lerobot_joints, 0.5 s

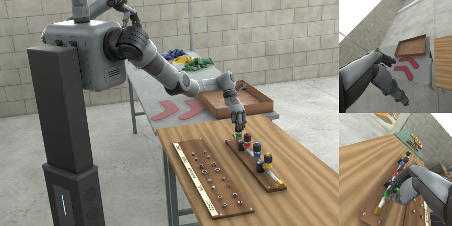R joints 40 12 -7 40 -9 -104 134, 577 -375 104, 0 -1 -100, -63 -78 0, 23, tips 16 27 124, 25 65 125, 6 67 124, -14 43 57. L joints 48 66 -20 123 63 -98 51, 562 230 530, 0 0 -100, -100 0 0, 96, tips 17 13 122, 29 -106 123, 6 -107 125, -18 -107 121. Torso joints 876. Base. Camera -1037 -1278 841, 73 59 -34, 61 -79 -7
{"right_j1.pos": 40.1, "right_j2.pos": 11.6, "right_j3.pos": -6.9, "right_j4.pos": 39.5, "right_j5.pos": -8.9, "right_j6.pos": -104.1, "right_j7.pos": 134.3, "right_grip.pos": 24, "right_thumb_x.pos": 16.0, "right_thumb_y.pos": 26.7, "right_thumb_z.pos": 123.7, "right_index_x.pos": 25.2, "right_index_y.pos": 65.5, "right_index_z.pos": 124.6, "right_middle_x.pos": 5.6, "right_middle_y.pos": 67.2, "right_middle_z.pos": 123.9, "right_ring_x.pos": -13.5, "right_ring_y.pos": 42.8, "right_ring_z.pos": 56.6, "left_j1.pos": 48.1, "left_j2.pos": 66.3, "left_j3.pos": -19.6, "left_j4.pos": 123.3, "left_j5.pos": 63.0, "left_j6.pos": -97.5, "left_j7.pos": 51.3, "left_grip.pos": 100, "left_thumb_x.pos": 17.0, "left_thumb_y.pos": 12.7, "left_thumb_z.pos": 122.0, "left_index_x.pos": 29.1, "left_index_y.pos": -106.0, "left_index_z.pos": 123.5, "left_middle_x.pos": 5.6, "left_middle_y.pos": -106.9, "left_middle_z.pos": 124.6, "left_ring_x.pos": -18.0, "left_ring_y.pos": -107.0, "left_ring_z.pos": 121.0, "t1.pos": 876.0, "forward.pos": 0.0, "left.pos": 0.0, "turn_left.pos": 0.0}

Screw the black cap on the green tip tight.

{"right_j1.pos": 41.3, "right_j2.pos": 11.6, "right_j3.pos": -6.9, "right_j4.pos": 37.7, "right_j5.pos": -8.4, "right_j6.pos": -104.3, "right_j7.pos": 134.5, "right_grip.pos": 36, "right_thumb_x.pos": 17.3, "right_thumb_y.pos": 19.1, "right_thumb_z.pos": 123.5, "right_index_x.pos": 26.3, "right_index_y.pos": 72.9, "right_index_z.pos": 124.7, "right_middle_x.pos": 5.6, "right_middle_y.pos": 73.9, "right_middle_z.pos": 123.9, "right_ring_x.pos": -13.5, "right_ring_y.pos": 41.2, "right_ring_z.pos": 59.2, "left_j1.pos": 47.9, "left_j2.pos": 66.4, "left_j3.pos": -19.4, "left_j4.pos": 123.4, "left_j5.pos": 63.1, "left_j6.pos": -97.5, "left_j7.pos": 51.3, "left_grip.pos": 100, "left_thumb_x.pos": 17.0, "left_thumb_y.pos": 12.7, "left_thumb_z.pos": 122.0, "left_index_x.pos": 29.1, "left_index_y.pos": -106.0, "left_index_z.pos": 123.5, "left_middle_x.pos": 5.6, "left_middle_y.pos": -106.9, "left_middle_z.pos": 124.6, "left_ring_x.pos": -18.0, "left_ring_y.pos": -107.0, "left_ring_z.pos": 121.0, "t1.pos": 876.0, "forward.pos": 0.1, "left.pos": 0.0, "turn_left.pos": -0.1}
